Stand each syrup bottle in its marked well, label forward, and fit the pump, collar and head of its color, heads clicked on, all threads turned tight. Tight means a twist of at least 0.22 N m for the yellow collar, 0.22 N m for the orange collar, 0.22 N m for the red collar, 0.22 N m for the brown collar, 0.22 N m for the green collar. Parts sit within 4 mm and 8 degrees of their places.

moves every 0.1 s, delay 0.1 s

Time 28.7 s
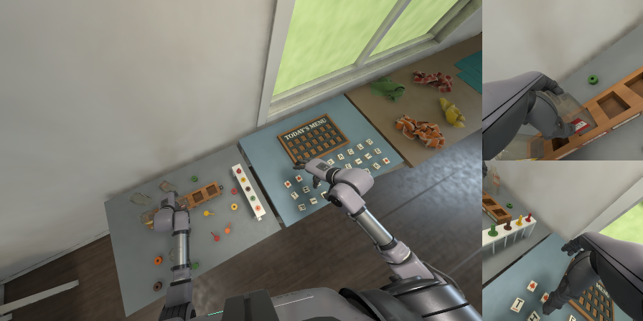C568 R571676301500600500440500580096t515488623i526605624m505606625r484606622l460602603e621628209 L416722279500600500545500411048t515486624i523423626m505423625r488458556l472460551e454653184

hold
L500500500
L501506500
L501512501
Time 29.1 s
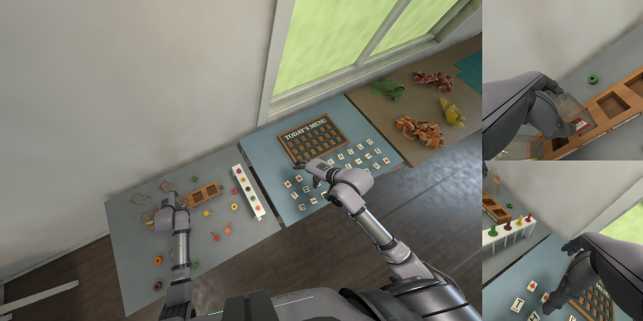C568 R571676301500600500440500580096t515488623i526605624m505606625r484606622l460602603e621628209 L416722279500600500545500411048t516486624i523423626m505423625r488457556l472459551e454653184

L501513501
L500511500
hold
L500502500
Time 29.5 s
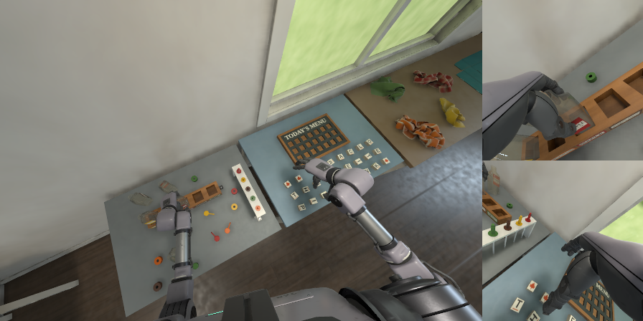C568 R571676301500600500440500580096t515488623i526605624m505606625r484606622l460602603e621628209 L416727279500600500545500411048t516486624i523423626m505423625r488457556l472459551e454653186

Lt501473494
hold
L501501500t501479497i499510499m500510498
Lt501493499i500503499m500504499
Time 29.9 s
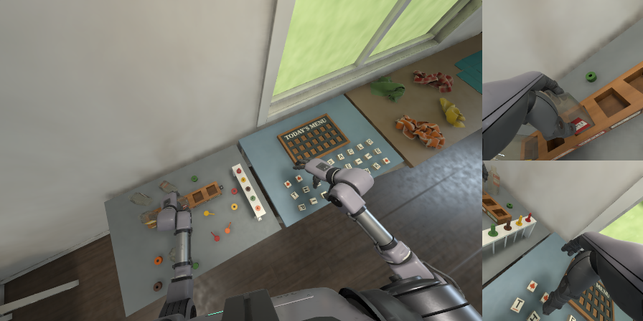C568 R571676301500600500440500580096t515488623i526605624m505606625r484606622l460602603e621628209 L416727279500600500545500411049t515486624i523423626m505423625r488457556l472459551e454653186

L500501500500499501500t501500500i500499500m500499500
L501500499500500501500t501501500
L501500500500501500500i500499500
L500499500t501500500i500499500m500499500
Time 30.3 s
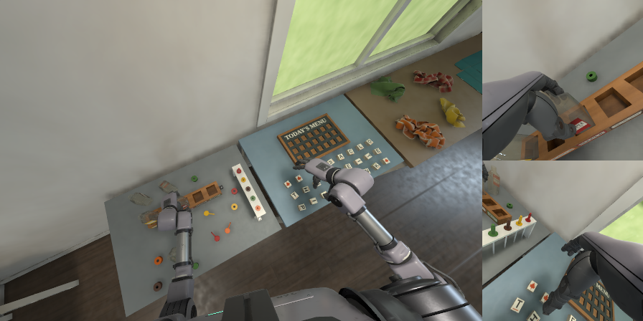C568 R571676301500600500440500580096t515488623i526605624m505606625r484606622l460602603e621628209 L416727279499600500545500411053t516488624i523421626m505421625r488457556l472459551e454653186

L499497500t501502500i500497500m500497500
L500492500t500506500i501494500m500493500r500501503l500501502
L500485500t499508500i501492500m500491500r500502506l501502505
L500468500t499509500i501490500m500490500r500503507l501502506
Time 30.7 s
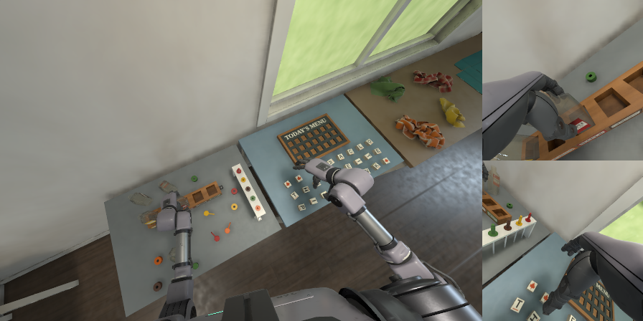C568 R571676301500600500440500580096t515488623i526605624m505606625r484606622l460602603e621628209 L416725279500600500545500410061t516492624i524416626m505416626r488458558l472460552e454653185

L499452500t499508500i501491500m500491500r500502506l500502505
L494448501500497500500r500501504l500501503
L485454502499494500500t500502500l500500502
L465468503499489500500l500500501
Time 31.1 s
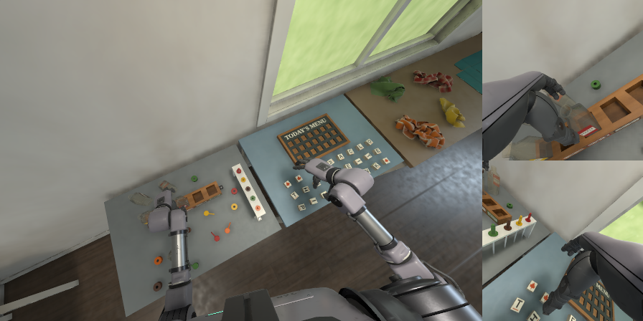C568 R571676301500600500440500580096t515488623i526605624m505606625r484606622l460602603e621628209 L414707279500600500547500412080t515501624i525406626m505406626r489460565l473462558e453653182

L446481505500485500500r500500501l500500501
L433493506500483500500
L431499506500482500500
L431502506500482501500
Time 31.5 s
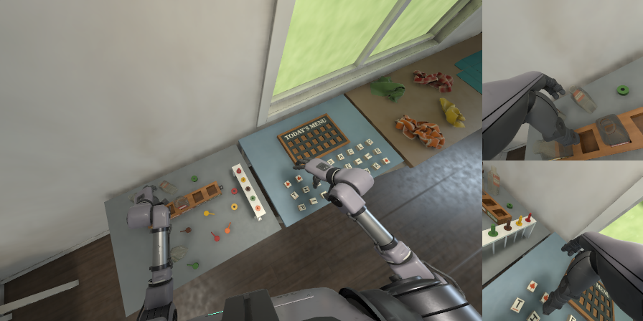C568 R571676301500600500440500580096t515488623i526605624m505606625r484606622l460602603e621628209 L392700281500600500564500423080t515501624i525406626m505406626r489460566l473462559e432651186

L431504505500481501500
L432510506500481501500
L439517505500483501500
L459520504500487500500
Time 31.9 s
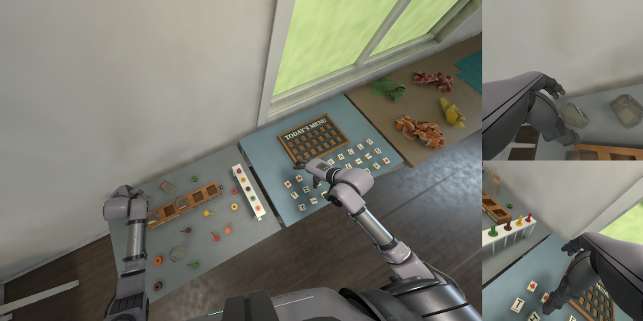C568 R571676301500600500440500580096t515488623i526605624m505606625r484606622l460602603e621628208 L364703283500600500582500443080t515501624i525406626m505406626r489460566l473462560e416647196

L481517501500492500500
L496512500
hold
L501501500500500501500
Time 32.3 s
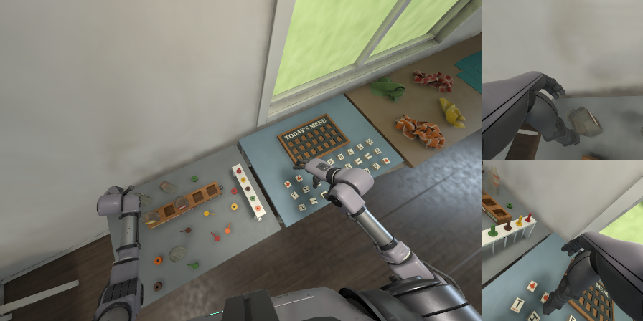C568 R571676301500600500440500580096t515488623i526605624m505606625r484606622l460602603e621628208 L356709284501600500587499451080t515501624i525406626m505406626r489460566l473462560e416646201

L501500500
hold
L500502500t500499500i500501500m500501500
L500509500t500495500i500504500m500505500
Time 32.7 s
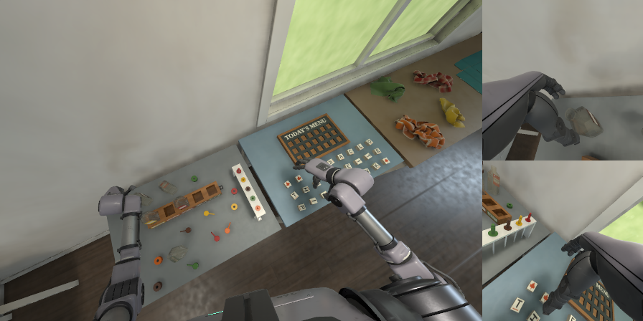C568 R571676301500600500440500580096t515488623i526605624m505606625r484606622l460602603e621628209 L356709284500600500587500451080t515501624i525406626m505406626r489460566l473462560e416647201

L500518500
L501526500t500496500i500504500m500505500
L500531500500501500500t500496500i500504500m500505500
L501533500t500496500i500504500m500505500
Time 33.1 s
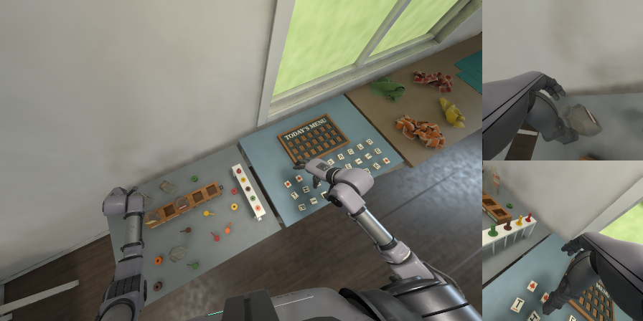C568 R571676301500600500440500580096t515488623i526605624m505606625r484606622l460602603e621628209 L357717284500600500587500451070t515496624i524411626m505411626r489460566l473462560e418647205

L500531500t500496500i500504500m500505500
L500526500t500496500i500504500m500505500
L500518500t500496500i500504500m500505500
L500509500t500496500i500505500m500505500
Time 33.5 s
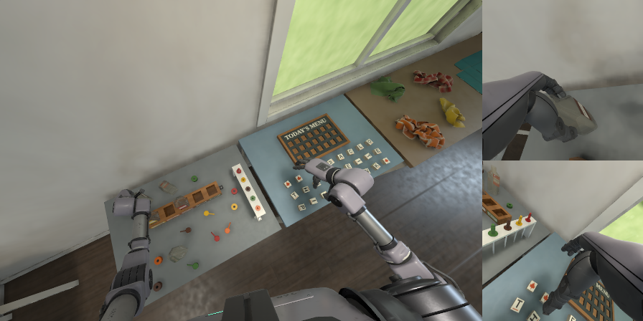C568 R571676301500600500440500580096t515488623i526605624m505606625r484606622l460602603e621628208 L357729284500600500587500450060t515491624i524416626m505418626r489460566l473462560e420647211

Lt500496500i500505500m500505500
Lt500496500i500505500m500501500
Lt500496500i500505500
Lt500501500i500502500
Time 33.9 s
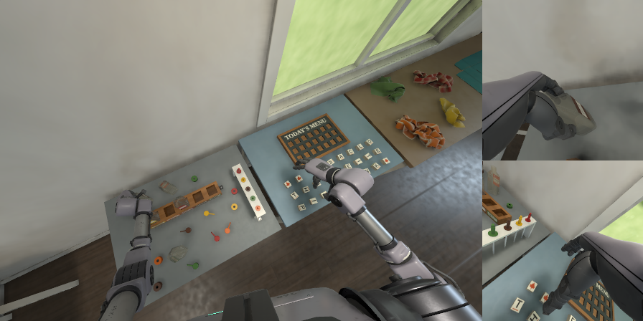C568 R571676301500600500440500580096t515488623i526605624m505606625r484606622l460602603e621628208 L357730284500600500587500450052t515488625i523421626m505421626r489460566l473462560e420647212

Lt500491499i500504499m500506498r500500499l500500499
Lt501481497i499509498m500511497r500500497l500500497
Lt502473495i499513498m500514497
L500495500m500513497r500500497l500500497
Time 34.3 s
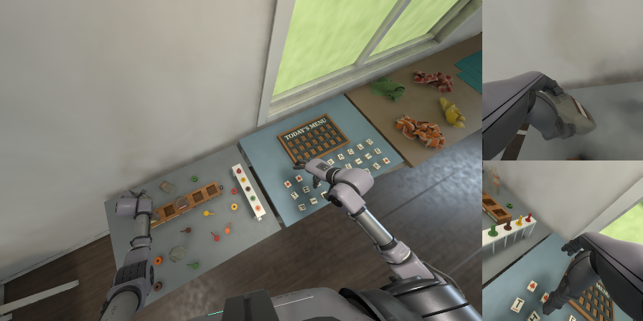C568 R571676301500600500440500580096t515488623i526605624m505606625r484606622l460602603e621628209 L357730284500600500587500450049t515486624i523422625m505422625r489460564l473462557e420647212

L499488500500501500500t502473495i499514498m500514497r500500497l500500498
L500472500500507500500l500500498
L502457501499514500500i499513498r500500497l500500498
L508445501499521500500
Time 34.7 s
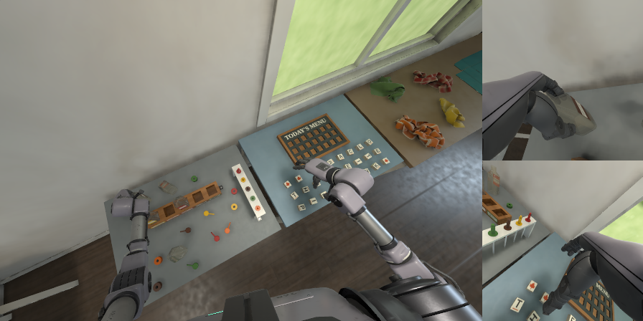C568 R571676301500600500440500580096t515488623i526605624m505606625r484606622l460602603e621628209 L357721284500600499582500443049t515486624i523423625m505423625r489460560l473462554e418647204

L516439502498526500500r500499497l500499498
L528440502498529500500
L537446503498529500500
L548455503498529499500r500499498l500499498
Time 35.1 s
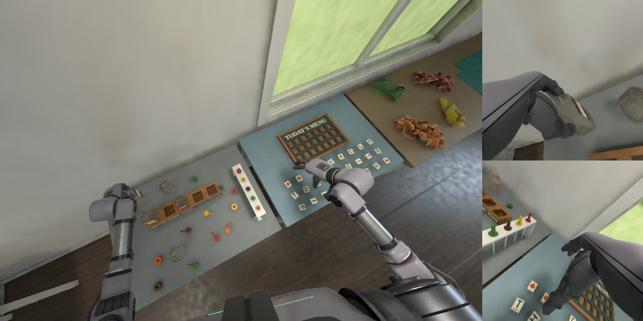C568 R571676301500600500440500580096t515488623i526605624m505606625r484606622l460602603e621628209 L367697285498600497555498416049t515486624i523423625m505423625r488459557l473461553e411644189

L554462504498528499500
L559467504499528500500
L561470504499528500500
L560472504498528500500
